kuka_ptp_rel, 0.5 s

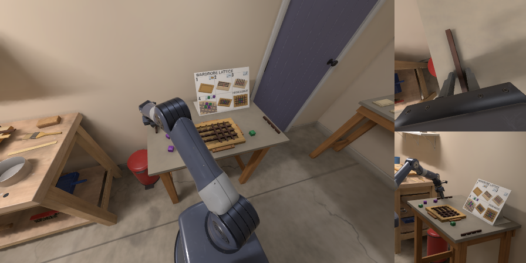R joints -21 62 49 -12 48 29, 716 217 19, 38 -2 -92, -3 -100 0, 28. Torso joints 468. Base. Camera 18 131 653, 65 -20 -73, -29 -96 0

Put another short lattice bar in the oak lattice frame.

PTP_REL {A1 0.02, A2 0.16, A3 -0.28, A4 0.00, A5 0.20, A6 -0.05}
GRIP(0.1)
